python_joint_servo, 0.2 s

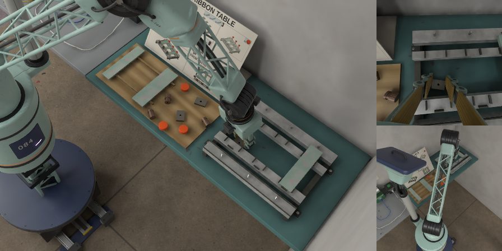R joints -33 47 100 26 25 112, 718 521 32, 6 25 -97, 98 -20 0, 43. Torso joints 165. Base. Camera 1012 -201 1349, -31 41 -86, 74 67 5
arm.servo_j([-0.577, 0.813, 1.746, 0.446, 0.432, 1.953])
arm.gripper.move(0.043)
torso.move(0.165)
base.move(0.000, 0.000, 0.000)

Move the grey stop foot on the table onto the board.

arm.servo_j([-0.577, 0.803, 1.747, 0.439, 0.440, 1.962])
arm.gripper.move(0.029)
